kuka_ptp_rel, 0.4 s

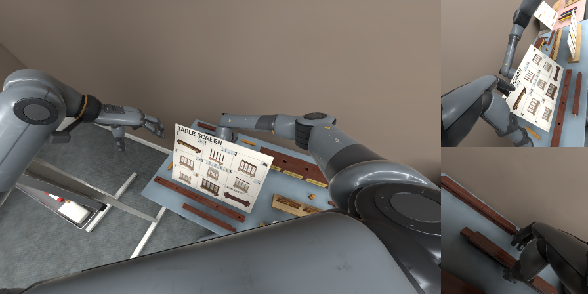R joints 58 36 -81 67 -146 67 -78, 612 -167 25, 0 -2 -100, 77 -64 1, 48, tips 17 15 124, 26 79 124, 6 79 125, -13 40 67. L joints 21 62 -6 135 92 -83 -15, 443 164 360, 0 0 -100, -30 95 0, 96, tips 17 13 122, 29 -106 123, 6 -107 125, -13 -40 67. Torso joints 758. Base. Head -12 55. Camera 121 -15 721, 56 -12 -82, -21 -98 0

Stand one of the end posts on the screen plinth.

R: PTP_REL {A1 -0.37, A2 -0.78, A3 -0.21, A4 -1.33, A5 -0.33, A6 -0.80, A7 0.08}
R: GRIP(33.6)
R: SET_thumb({thumb_x -0.1, thumb_y 6.0, thumb_z 0.0})
R: SET_index({index_x -0.2, index_y -6.2, index_z 0.0})
R: SET_middle({middle_x 0.0, middle_y -6.9, middle_z 0.0})
L: PTP_REL {A1 0.01, A2 0.01, A3 0.00, A4 0.07, A5 -0.02, A6 0.00, A7 0.07}
